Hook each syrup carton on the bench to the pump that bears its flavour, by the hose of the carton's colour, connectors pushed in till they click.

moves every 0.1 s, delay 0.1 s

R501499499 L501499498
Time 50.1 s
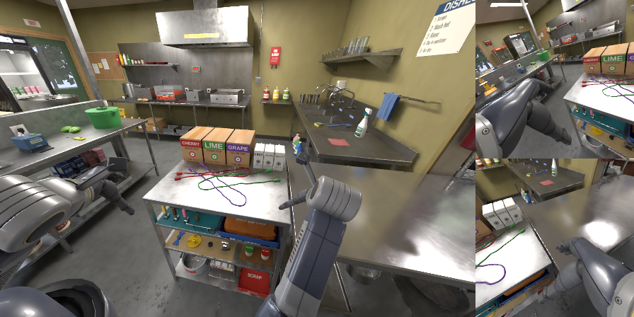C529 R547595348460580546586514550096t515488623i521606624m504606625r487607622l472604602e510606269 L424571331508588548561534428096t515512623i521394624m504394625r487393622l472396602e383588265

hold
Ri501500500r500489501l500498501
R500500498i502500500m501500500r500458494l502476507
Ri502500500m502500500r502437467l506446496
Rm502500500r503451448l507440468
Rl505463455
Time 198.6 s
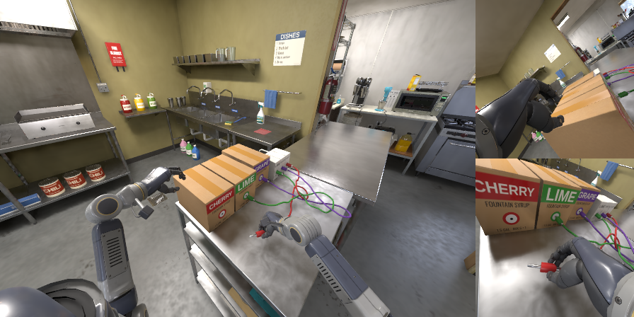C529 R525644356466594505498493600013t514531625i524558626m506559625r490543556l478542550e584622263 L443595373534571562467571437029t515475625i524431626m507431625r490460566l478461559e435635280

R496499497500497500500 B501511484
R497499497501497500500 B501510485
R497499498501497500500 B501510486
R497499498500497500500 B501510487
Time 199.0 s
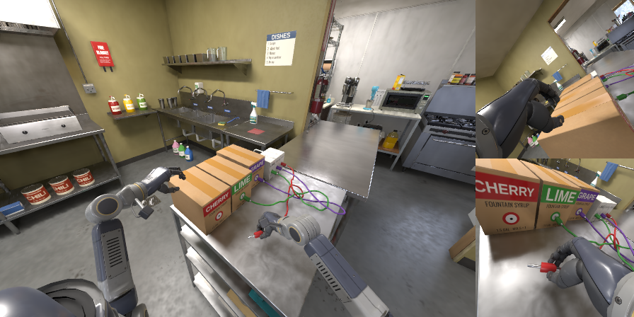C529 R523644356466594504493493599013t514531625i524558626m506559625r490543556l478542550e584621264 L443595373534571562467571437029t515475625i524431626m507431625r490460566l478461559e435635280

R497499497500497500500 B501510487
R497500497500498500500 B501509487
R497500498500498500500 B501508488
R498499498500498500500 B500507489
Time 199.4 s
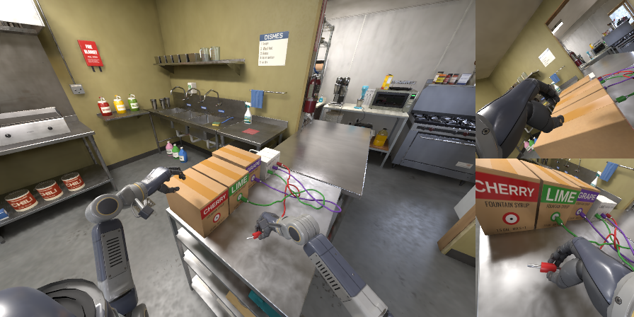C529 R522644355466594503489493599013t514531625i524558626m506559625r490543556l478542550e584621264 L443595373534571562467571437029t515475625i524431626m507431625r490460566l478461559e435635280

R498498497500498500500 B500507490
R498498497500498500500 B501507491
R498499498500498500500 B501506491
R498500499 B500506491
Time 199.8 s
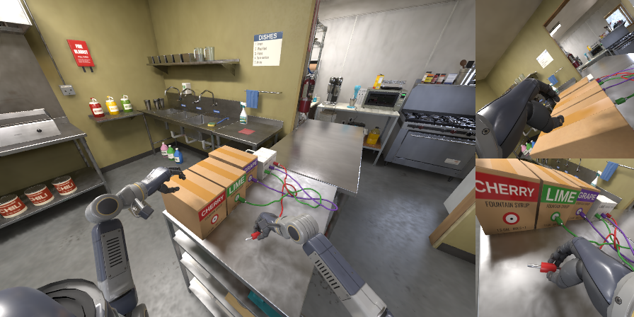C529 R520644354466594501486494599013t514531625i524558626m506559625r490543556l478542550e584621265 L443595373534571562467571437029t515475625i524431626m507431625r490460566l478461559e435635280

R499499498501499500500 B500506492
R499499497501499500500 B501505494
R498499497500499500500 B501504494
R499499498500499500500 B500503495
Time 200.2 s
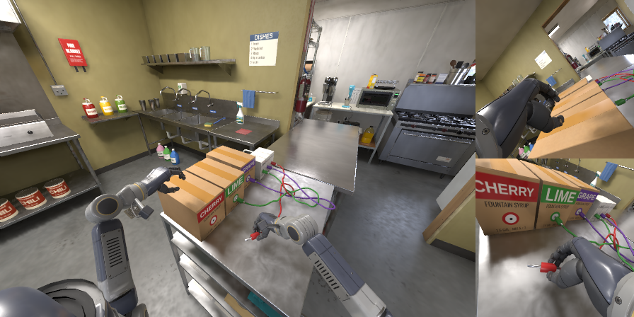C529 R519644354465594501484493598013t514531625i524558626m506559625r490543556l478542550e584621265 L443595373534571562467571437029t515475625i524431626m507431625r490460566l478461559e435635280

R500499499500499500500 B500503495
R500499498 B500503496
R500499498500499500500 B500502497
B500501498
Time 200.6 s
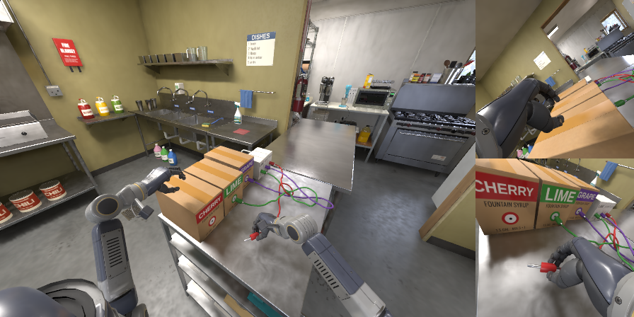C529 R519644354465594500483493598013t514531625i524558626m506559625r490543556l478542550e584621265 L443595373534571562467571437029t515475625i524431626m507431625r490460566l478461559e435635280

B500501499
hold
R499499498
R497499497500499500500 B500501500
